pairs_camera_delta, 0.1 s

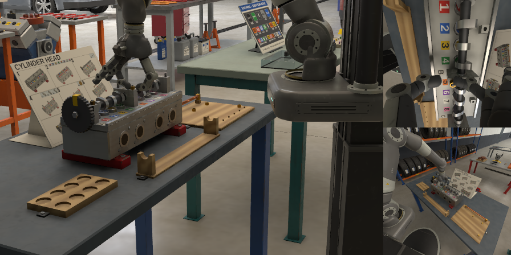R -181 -121 1871, -4 95 31, -86 -19 48, 23, tips 0 -24 158, 30 125 157, 0 23 160, -30 125 157. Base. Camera 614, -1 -96 -29

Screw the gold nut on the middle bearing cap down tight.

position x=+6 y=-1 z=+7 rotation rx=+0.4 ry=+25.1 rz=+7.0 grip=-11 thumb thumb_x=+0 thumb_y=+0 thumb_z=+0 index index_x=+0 index_y=+1 index_z=+0 middle middle_x=+0 middle_y=-1 middle_z=+0 | base forward=+0 left=+0 turn_left=+0.0
